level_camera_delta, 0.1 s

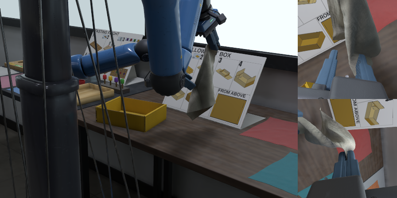R 230 216 1361, 40 84 36, 63 -54 56, 2. L 148 352 1381, 70 59 41, 21 39 -90, 35. Base. Camera 553, 0 29 96, 100 -1 0

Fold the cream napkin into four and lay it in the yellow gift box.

R500500500500500500498 B500500500
